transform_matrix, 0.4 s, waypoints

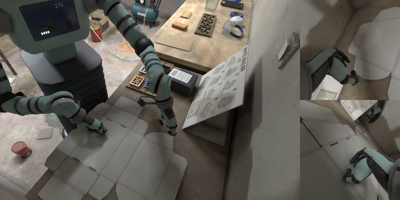R 400 -63 -4, 1 1 -100, 85 53 1, 9, tips 12 24 87, 15 54 88, 5 37 61. L 609 139 79, -12 1 -99, -99 2 12, 17, tips 14 -18 91, 14 -59 91, 5 -37 62. Base. Camera 819 -174 665, -47 47 -75, 66 75 6
right matrix: -0.533 0.846 0.011 0.400 0.846 0.533 0.007 -0.063 0.000 0.013 -1.000 -0.004; gripper: 0.009; thumb: 0.012 0.024 0.087; index: 0.015 0.054 0.088; middle: 0.005 0.037 0.061
left matrix: -0.026 -0.993 -0.119 0.609 -1.000 0.024 0.012 0.139 -0.009 0.119 -0.993 0.079; gripper: 0.017; thumb: 0.014 -0.018 0.091; index: 0.014 -0.059 0.091; middle: 0.005 -0.037 0.062
base: 0.000 0.000 0.000

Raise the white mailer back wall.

right matrix: -0.531 0.847 0.005 0.399 0.847 0.531 0.001 -0.065 -0.001 0.005 -1.000 -0.014; gripper: 0.017; thumb: 0.014 0.019 0.091; index: 0.014 0.060 0.092
left matrix: -0.034 -0.987 -0.154 0.635 -0.999 0.034 -0.001 0.149 0.006 0.154 -0.988 0.061; gripper: 0.030; thumb: 0.013 -0.010 0.091; index: 0.013 -0.068 0.091
